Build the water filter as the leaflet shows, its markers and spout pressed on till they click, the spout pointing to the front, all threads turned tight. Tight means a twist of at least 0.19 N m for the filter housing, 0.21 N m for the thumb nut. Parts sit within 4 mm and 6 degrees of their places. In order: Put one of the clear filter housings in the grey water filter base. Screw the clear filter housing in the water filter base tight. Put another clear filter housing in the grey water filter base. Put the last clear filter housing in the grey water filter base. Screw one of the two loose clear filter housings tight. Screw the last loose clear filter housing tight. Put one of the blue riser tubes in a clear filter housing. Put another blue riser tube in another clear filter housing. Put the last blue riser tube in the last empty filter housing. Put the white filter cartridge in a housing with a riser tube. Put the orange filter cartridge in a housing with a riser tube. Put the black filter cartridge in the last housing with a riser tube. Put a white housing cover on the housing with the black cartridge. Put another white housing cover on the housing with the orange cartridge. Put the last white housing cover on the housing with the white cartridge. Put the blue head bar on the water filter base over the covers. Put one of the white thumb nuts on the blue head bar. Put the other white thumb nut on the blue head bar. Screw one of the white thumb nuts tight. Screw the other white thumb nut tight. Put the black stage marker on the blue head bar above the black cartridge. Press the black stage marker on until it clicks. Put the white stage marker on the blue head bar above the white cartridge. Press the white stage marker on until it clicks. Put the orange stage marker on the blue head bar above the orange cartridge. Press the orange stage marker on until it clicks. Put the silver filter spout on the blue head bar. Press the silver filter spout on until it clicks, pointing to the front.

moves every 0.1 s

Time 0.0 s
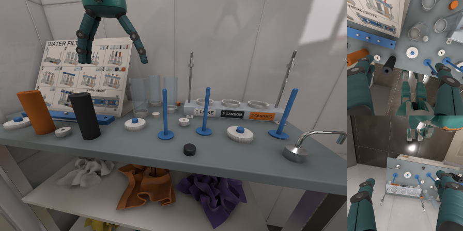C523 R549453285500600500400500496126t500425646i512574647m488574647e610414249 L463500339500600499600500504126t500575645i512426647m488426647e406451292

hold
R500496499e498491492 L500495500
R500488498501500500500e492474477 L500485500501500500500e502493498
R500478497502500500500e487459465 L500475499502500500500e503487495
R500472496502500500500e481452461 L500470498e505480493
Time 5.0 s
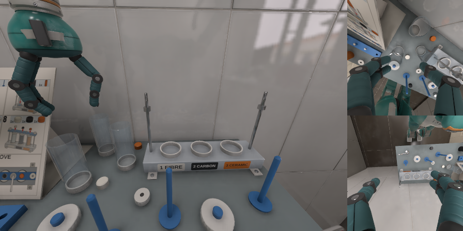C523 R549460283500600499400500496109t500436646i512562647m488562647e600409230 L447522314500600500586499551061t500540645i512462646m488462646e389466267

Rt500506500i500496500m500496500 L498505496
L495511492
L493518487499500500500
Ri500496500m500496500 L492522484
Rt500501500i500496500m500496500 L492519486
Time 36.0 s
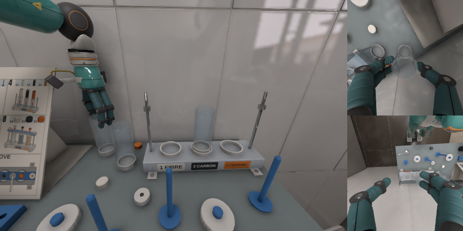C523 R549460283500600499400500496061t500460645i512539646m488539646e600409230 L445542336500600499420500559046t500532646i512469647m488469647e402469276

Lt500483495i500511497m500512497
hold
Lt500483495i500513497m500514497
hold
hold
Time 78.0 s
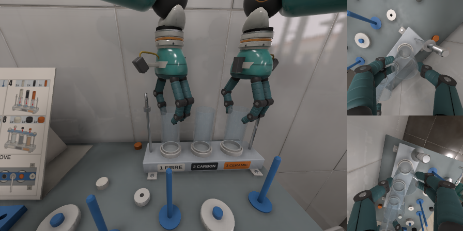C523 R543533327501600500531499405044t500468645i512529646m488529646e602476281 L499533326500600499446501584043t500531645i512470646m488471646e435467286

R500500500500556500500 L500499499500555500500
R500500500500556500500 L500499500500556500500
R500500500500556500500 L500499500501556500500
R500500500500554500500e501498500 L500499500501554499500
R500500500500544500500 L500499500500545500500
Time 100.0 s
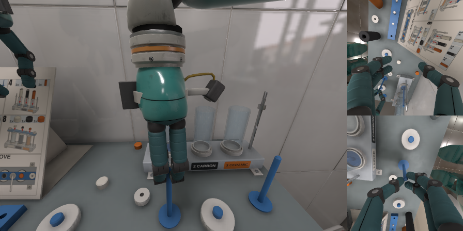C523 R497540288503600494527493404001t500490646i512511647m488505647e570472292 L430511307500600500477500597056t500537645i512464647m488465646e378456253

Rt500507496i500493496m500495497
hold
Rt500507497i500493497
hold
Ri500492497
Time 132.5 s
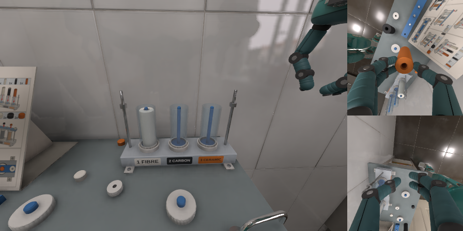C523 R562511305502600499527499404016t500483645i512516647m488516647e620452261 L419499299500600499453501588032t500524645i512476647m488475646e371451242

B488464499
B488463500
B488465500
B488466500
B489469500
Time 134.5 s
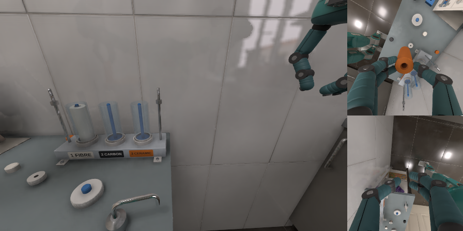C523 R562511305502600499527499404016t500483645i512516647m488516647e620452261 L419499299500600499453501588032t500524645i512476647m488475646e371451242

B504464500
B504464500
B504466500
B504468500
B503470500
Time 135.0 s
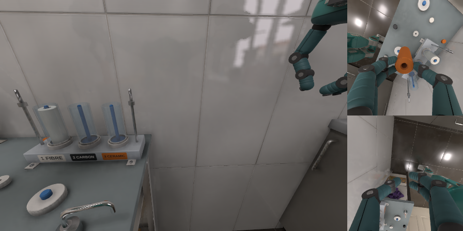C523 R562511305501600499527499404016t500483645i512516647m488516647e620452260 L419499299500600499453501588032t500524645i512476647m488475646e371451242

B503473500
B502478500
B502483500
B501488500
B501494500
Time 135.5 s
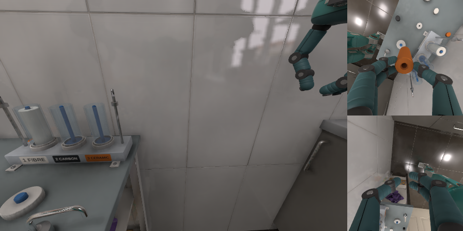C523 R562511305501600499527499404016t500483645i512516647m488516647e621452261 L419499299500600499453501588032t500524645i512476647m488475646e372451242

hold
hold
hold
hold
hold
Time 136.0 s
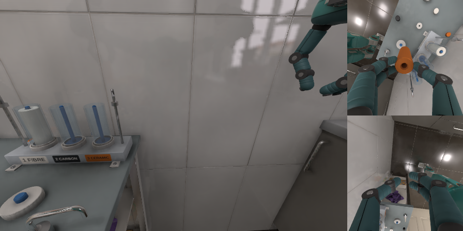C523 R562511305501600499527499404016t500483645i512516647m488516647e622452261 L419499299500600499453501588032t500524645i512476647m488475646e373451242

L506499508
L512498517
L521497528
L529495538
L534494543
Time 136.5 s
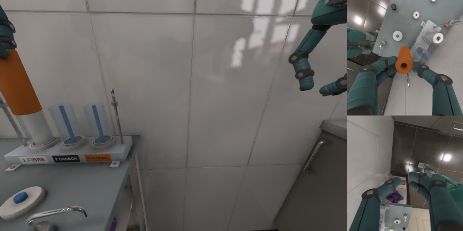C523 R562511305502600499527499404016t500483645i512516647m488516647e622452261 L429497313500600499453501588032t500524645i512476647m488475646e380452255

L534494544
L533499542
L529504539
L523506530
L515505519
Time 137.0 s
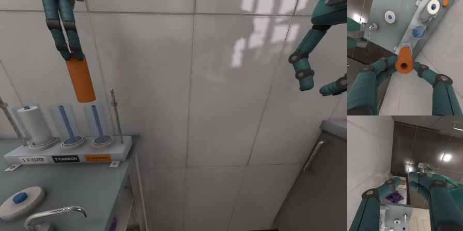C523 R562511305502600499527499404016t500483645i512516647m488516647e622452261 L444498333500600498453501588032t500524645i512476647m488475646e400453273

L507502509
hold
hold
L499500500
hold
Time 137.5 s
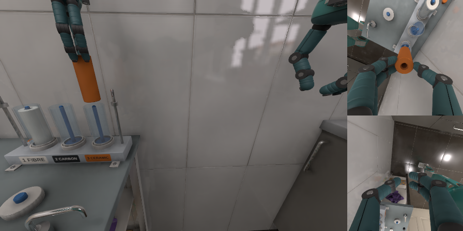C523 R562511305501600499527499404016t500483645i512516647m488516647e622452261 L445499334500600499453501588032t500524645i512476647m488475646e403454275

L498505501500500499500
L497510502
L498515502
L500518501499500500500
L501522500
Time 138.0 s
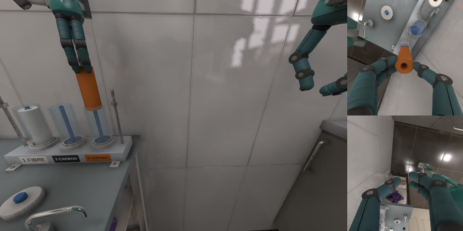C523 R562511305501600499527499404016t500483645i512516647m488516647e622452261 L445506335501600498453502588032t500524645i512476647m488475646e402457275

L500524500
L499525500
L500525500
L501526500
L501525500
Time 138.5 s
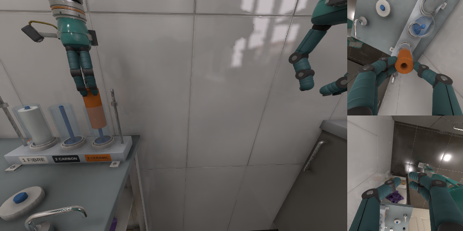C523 R562511305501600499527499404016t500483645i512516647m488516647e622452261 L445520335501600498453502588032t500524645i512476647m488475646e401463275

L500522500
L500517499
L500509499
L500503500
hold
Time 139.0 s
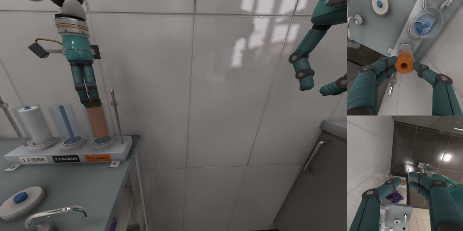C523 R562511305501600499527499404016t500483645i512516647m488516647e622452261 L445526335501600498453502588032t500524645i512476647m488475646e400467275

hold
L500500500t500493498i500506498m500507498
Lt500498499i500502499m500502499
Lt500501500i500499500m500499500
Lt500502500i500498500m500498500
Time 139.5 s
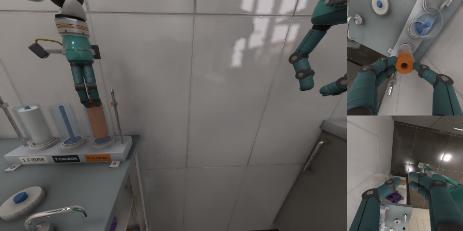C523 R562511305501600499527499404016t500483645i512516647m488516647e622452261 L445526335501600498453502588034t500526645i512476646m488475646e400467275

Lt500503500i500496500m500496500
Lt500504500i500495500m500495500
Lt500505500i500495500
Li500496500
hold
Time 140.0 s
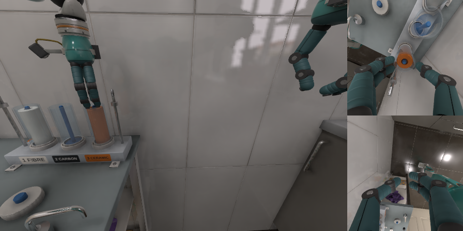C523 R562511305501600499527499404016t500483645i512516647m488516647e622452261 L445526335501600498453502588044t500531645i512470646m488470646e400467275

hold
L500498500
L498492499
L494486497t500504500i500496500m500496500
L482487490
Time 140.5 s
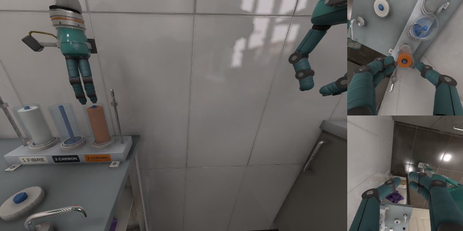C523 R562511305501600499527499404016t500483645i512516647m488516647e622452261 L443522334501600499453502588048t500533645i512468646m488468646e399466275

L469491483t500504500m500496500
L457494477e465491472
L449496473
L447499472
L446502471
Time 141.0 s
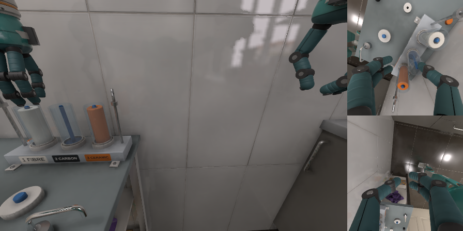C523 R562510305501600499527499404016t500483645i512516647m488516647e622452261 L418520321501600499453502588053t500536645i512465646m488465646e381461259

L447505472
L447506472
L447508472500500500500
L448510471
L448512471
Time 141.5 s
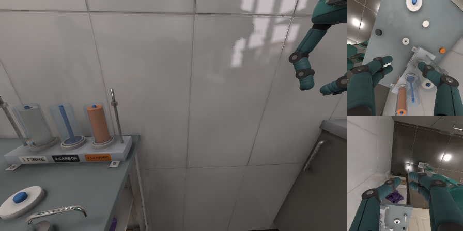C523 R562510305501600499527499404016t500483645i512516647m488516647e622452261 L389524305501600499453502588053t500536645i512465646m488465646e368459236

L448512472
L449512473
L449511473
L448510472501500501500
L447510472
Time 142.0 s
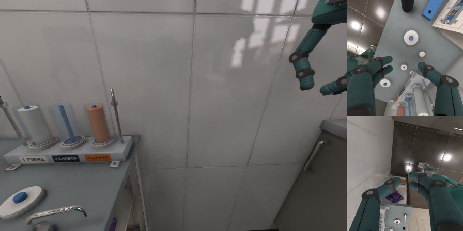C523 R562510305501600499527499404016t500483645i512516647m488516647e622452261 L361530290501600500453501588053t500536645i512465646m488465646e364455219

L447509472
L449508473
L450507473
L454506475
L464504481
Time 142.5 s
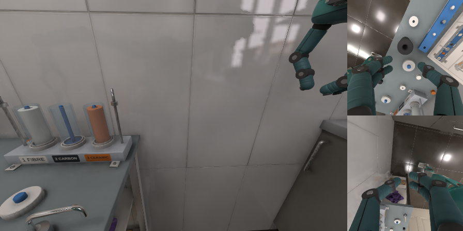C523 R562510305501600499527499404016t500483645i512516647m488516647e622452261 L334534276501600500453501588053t500536645i512465646m488465646e363453211

L476503487
L488502494
hold
hold
hold
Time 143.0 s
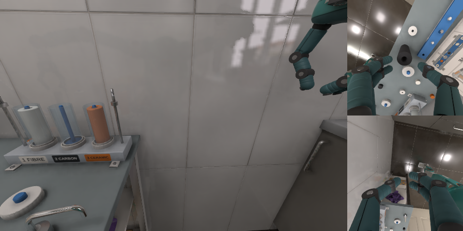C523 R562510305501600499527499404016t500483645i512516647m488516647e622452261 L330535273501600500453501588053t500536645i512465646m488465646e363453211

L500508500
L500516499
L500519499
L500517499
L500510500
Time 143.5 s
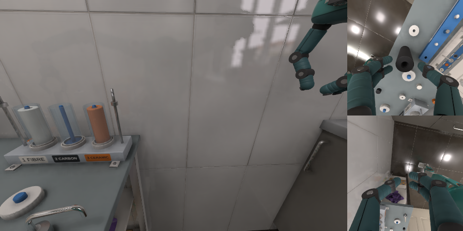C523 R562510305501600499527499404016t500483645i512516647m488516647e622452261 L330543273501600499453501588053t500536645i512465646m488465646e363456212

hold
hold
L500500500t500496500i500504500m500504500
Lt500488500i500512500m500512500
hold
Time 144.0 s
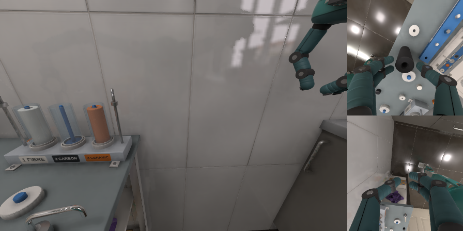C523 R562510305501600499527499404016t500483645i512516647m488516647e622452261 L330543273501600500453501588041t500530646i512471646m488471646e363456213

Lt500498500i500501500m500501500
Lt500494498i500504499m500504499
Lt500491497i500507498m500506498
Lt500488497i500510498m500510498
hold
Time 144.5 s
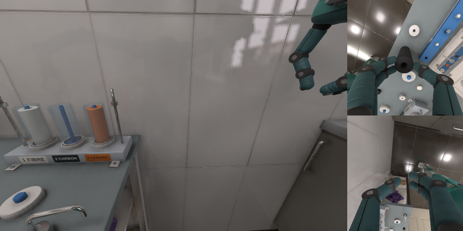C523 R562510305501600499527499404016t500483645i512516647m488516647e622452261 L330543273501600500453501588032t500525645i512475646m488475646e363456213

L500500500
hold
hold
L507495504
L516488510
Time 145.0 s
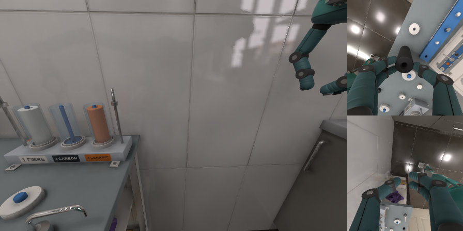C523 R562510305501600499527499404016t500483645i512516647m488516647e622452261 L332542274501600500453501588032t500525645i512476646m488476646e363456212

L526478517
L535472522
L540469526
L542468527
L542467528e502498515
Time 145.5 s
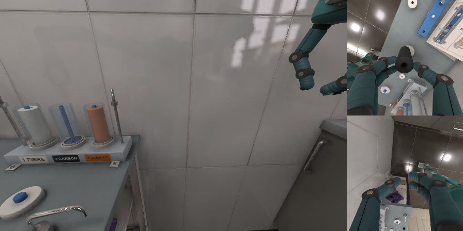C523 R562510305502600499527499404016t500483645i512516647m488516647e622452261 L351526287500600500453500588032t500525645i512476646m488476646e364453214

L542468528e503498519
L543469528
L542471527
L543472528
L544472529
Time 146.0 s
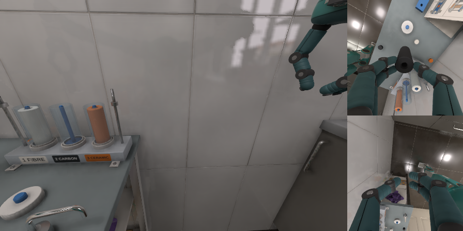C523 R562511305502600499527499404016t500483645i512516647m488516647e622452261 L375510303500600500453500588032t500525645i512476646m488476646e366454226

L544473529
L545474530
L545477530499500500500
L546480530
L548485531
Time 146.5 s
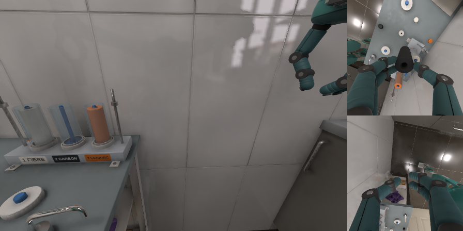C523 R562511305502600499527499404016t500483645i512516647m488516647e622452261 L399497319500600499453501588032t500525645i512476646m488476646e375454248

L549490531
L547499530e530498535
L543507528
L533508522
L522507514
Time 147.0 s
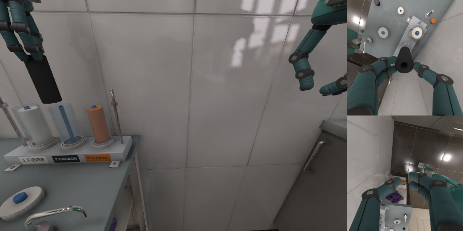C523 R562511305501600499527499404016t500483645i512516647m488516647e622452261 L421499333500600498453501588032t500525645i512476646m488476646e390454266

L510503507
hold
hold
hold
hold
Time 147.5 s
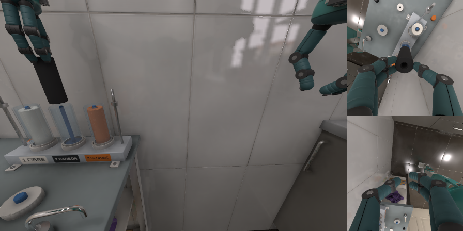C523 R562511305501600499527499404016t500483645i512516647m488516647e622452261 L423499334500600499453501588032t500525645i512476646m488476646e392455268

hold
L499503500500500499500
L498507500500500498500
L498513500
L499518500
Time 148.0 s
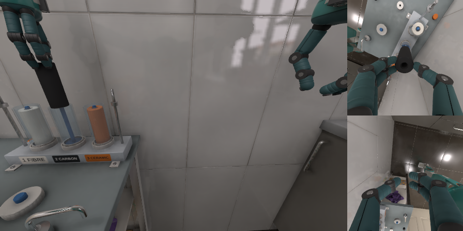C523 R562511305501600499527499404016t500483645i512516647m488516647e622452261 L422504334502600499453502588032t500525645i512476646m488476646e391457267

L500522500
L500524500
L500526500
L500526500
L501526500
